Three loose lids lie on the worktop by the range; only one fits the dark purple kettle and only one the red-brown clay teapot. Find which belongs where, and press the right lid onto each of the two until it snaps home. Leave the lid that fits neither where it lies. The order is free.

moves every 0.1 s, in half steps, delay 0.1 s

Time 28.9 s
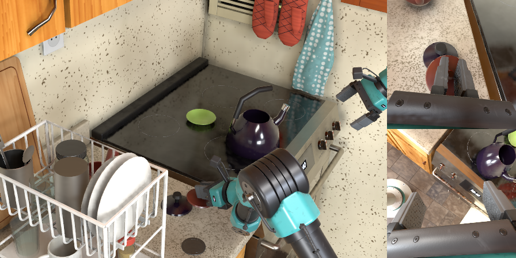C533 R618697585436577510476468592094 L519756568431544557566506575014

L426448509499492493500
L405474513499492493500
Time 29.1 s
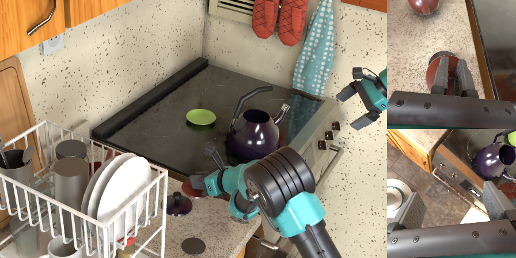C533 R618697585436577510476468592094 L515750568430546555564506576014

L396490517498492492500
L395494519498490492500
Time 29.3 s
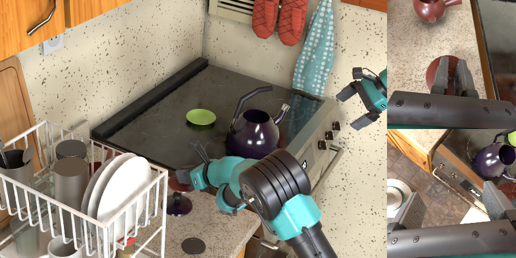C533 R618697585436577510476468592094 L502747570430549552562504579014

L395498519499490493500
L393498518499492493500
